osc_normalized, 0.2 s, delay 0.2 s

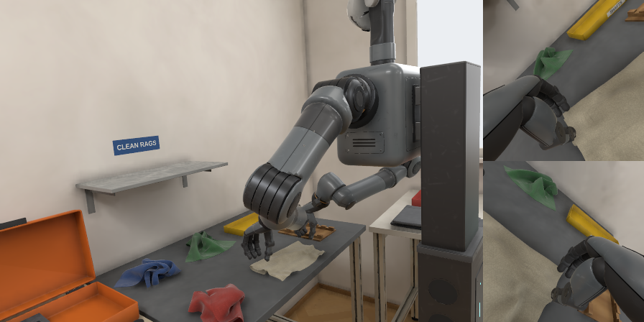R 365 -57 57, 1 -1 -100, 100 -4 1, 28, tips 17 24 124, 26 69 125, 6 69 124, -15 69 121. L 385 170 57, 1 -1 -100, -100 10 -2, 28, tips 17 -24 123, 26 -69 124, 6 -69 125, -15 -69 121. Base. Camera -297 928 502, 69 -71 -13, -72 -69 -8

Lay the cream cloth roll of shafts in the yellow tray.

[0.000, 0.000, 0.000, 0.000, 0.000, 0.000, 0.42, 0.000, 0.000, 0.000, 0.000, 0.000, 0.000, 0.000, 0.000, 0.000, 0.000, 0.000, 0.000, 0.000, 0.000, 0.000, 0.000, 0.000, 0.000, 0.42, 0.000, 0.000, 0.000, 0.000, 0.000, 0.000, 0.000, 0.000, 0.000, 0.000, 0.000, 0.000, 0.000, 0.000, 0.000]
